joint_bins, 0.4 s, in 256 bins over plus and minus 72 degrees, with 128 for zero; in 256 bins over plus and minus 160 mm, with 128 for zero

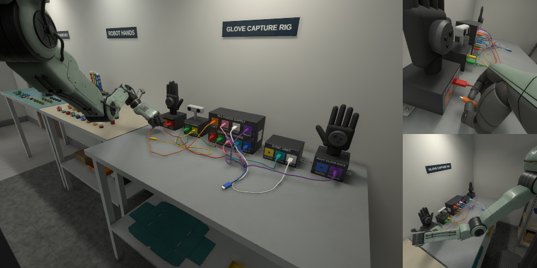R joints -40 46 49 -45 -105 134, 689 288 30, 41 -7 -91, -7 -100 5, 0, tips 23 42 129, 25 66 131, 8 55 75, -13 52 67. Torso joints 554. Base. Camera -70 -559 467, 74 53 -40, 59 -81 1

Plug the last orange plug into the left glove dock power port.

131 135 116 132 131 122 0 128 128 128 128 128 128 128 128 128 128 128 128 128 128 128 128
